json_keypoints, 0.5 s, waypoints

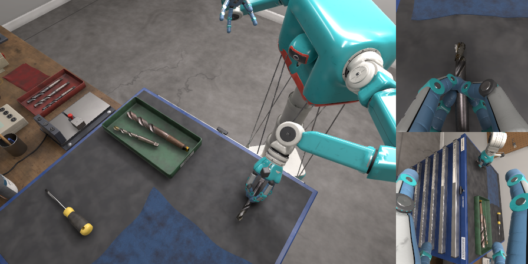R 352 -78 212, 2 88 -47, 94 14 31, 126, tips 0 -73 123, 72 0 123, 0 72 123, -72 0 123. L 430 529 36, 53 51 -68, 84 -16 53, 5, tips 0 1 119, 6 0 122, 0 -17 121, -16 0 122. Camera 624 779 773, -8 -56 -82, -99 14 0
{"right": {"points": [349.4, -184.1, 268.0, 283.1, -88.5, 189.3, 420.3, -67.5, 234.9], "thumb": [0.0, -72.5, 123.2], "index": [72.4, 0.0, 123.3], "middle": [0.0, 72.4, 123.3], "ring": [-72.4, 0.0, 123.3]}, "left": {"points": [367.4, 467.7, 118.0, 440.8, 526.8, 42.7, 420.1, 530.7, 29.7], "thumb": [0.0, 0.8, 119.5], "index": [5.7, 0.0, 121.8], "middle": [0.0, -17.3, 121.3], "ring": [-15.6, 0.0, 121.7]}}

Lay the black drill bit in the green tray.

{"right": {"points": [349.0, -184.5, 268.1, 282.8, -88.9, 189.3, 419.9, -67.8, 234.9]}, "left": {"points": [377.4, 457.3, 162.7, 456.6, 513.8, 91.8, 440.7, 518.6, 80.6], "thumb": [0.0, -28.0, 87.6], "index": [-35.2, 0.0, 65.5], "middle": [0.0, 25.7, 75.3], "ring": [27.2, 0.0, 73.7]}}
